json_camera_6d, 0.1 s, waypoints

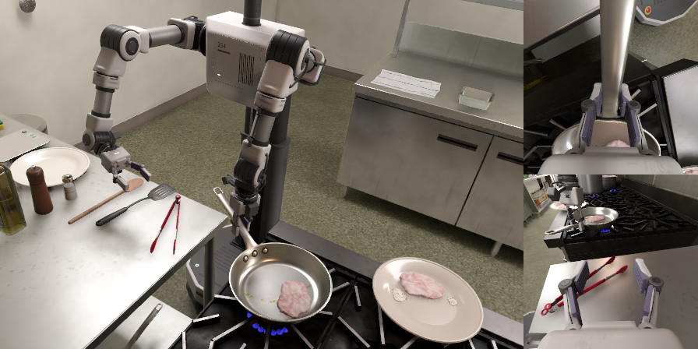R -376 20 1278, 70 61 -37, -65 33 -68, 68. L -62 159 1256, -14 78 61, 82 -26 51, 24. Camera 917, 8 -83 -55
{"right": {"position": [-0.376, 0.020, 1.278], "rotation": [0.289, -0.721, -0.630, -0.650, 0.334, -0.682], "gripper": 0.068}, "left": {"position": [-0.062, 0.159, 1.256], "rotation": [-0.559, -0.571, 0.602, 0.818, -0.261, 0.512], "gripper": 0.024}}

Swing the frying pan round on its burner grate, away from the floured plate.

{"right": {"position": [-0.344, 0.045, 1.257], "rotation": [0.299, -0.718, -0.628, -0.558, 0.402, -0.726], "gripper": 0.064}, "left": {"position": [-0.097, 0.172, 1.228], "rotation": [-0.742, -0.490, 0.458, 0.652, -0.368, 0.663], "gripper": 0.000}}
